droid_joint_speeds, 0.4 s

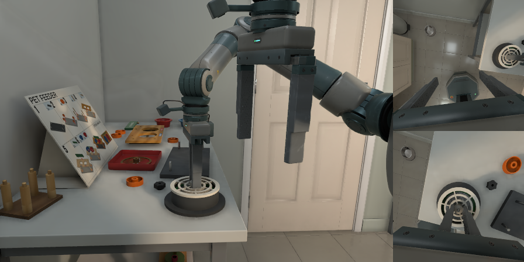R joints -44 139 36 108 -62 64 -128, 570 -316 63, 0 0 -100, -15 -99 0, 26. L joints 119 13 -90 85 -62 98 -105, 561 -12 248, 0 0 -100, 0 -100 0, 128. Torso joints 544. Camera 816 370 366, -33 -92 -22, -94 34 1

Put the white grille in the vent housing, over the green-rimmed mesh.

[0.03, 0.00, 0.01, -0.02, 0.03, 0.04, -0.02, 0.60, 0.00, 0.00, 0.00, 0.00, 0.00, 0.00, 0.00, 0.00, 0.000]
